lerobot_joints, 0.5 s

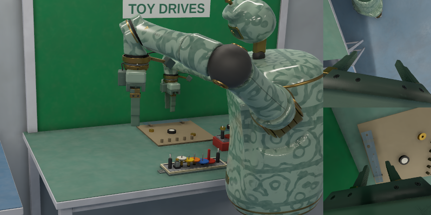R joints 11 75 16 49 105 -114 -27, 296 -765 891, -1 0 -100, -35 94 0, 48. L joints 146 47 -115 104 161 -116 90, 443 241 1158, 0 0 -100, 0 100 0, 110. Torso joints 288. Base. Camera 435 1553 1550, -4 -96 -27, -100 4 3
{"right_j1.pos": 10.6, "right_j2.pos": 75.4, "right_j3.pos": 16.1, "right_j4.pos": 48.6, "right_j5.pos": 104.8, "right_j6.pos": -113.7, "right_j7.pos": -26.9, "right_grip.pos": 43, "left_j1.pos": 146.4, "left_j2.pos": 46.7, "left_j3.pos": -114.6, "left_j4.pos": 104.0, "left_j5.pos": 161.0, "left_j6.pos": -115.6, "left_j7.pos": 90.2, "left_grip.pos": 100, "t1.pos": 288.4, "forward.pos": 0.0, "left.pos": 0.0, "turn_left.pos": 0.0}

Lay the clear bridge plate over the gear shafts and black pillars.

{"right_j1.pos": 27.2, "right_j2.pos": 72.6, "right_j3.pos": 4.0, "right_j4.pos": 37.9, "right_j5.pos": 97.3, "right_j6.pos": -109.8, "right_j7.pos": -35.0, "right_grip.pos": 43, "left_j1.pos": 146.3, "left_j2.pos": 46.7, "left_j3.pos": -114.6, "left_j4.pos": 104.1, "left_j5.pos": 161.0, "left_j6.pos": -115.5, "left_j7.pos": 90.1, "left_grip.pos": 100, "t1.pos": 288.2, "forward.pos": 0.1, "left.pos": 0.0, "turn_left.pos": 0.0}
